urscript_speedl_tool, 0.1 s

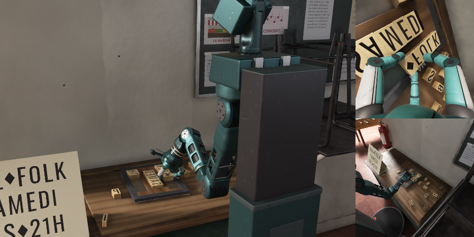R -42 707 1578, -22 77 60, 68 -32 66, 50, tips 0 -34 153, 26 15 151, -31 18 153. Base. Camera 765, 0 28 96, 100 -1 0

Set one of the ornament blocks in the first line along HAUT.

speedl(in_tool([0.002, 0.000, 0.004, 0.00, 0.00, 0.00]), a=5)
rq_move(173)
set_thumb([0.000, -0.041, 0.009])
set_index([0.000, 0.000, 0.000])
set_middle([-0.052, 0.028, 0.012])
set_base([0.000, 0.000, 0.00])
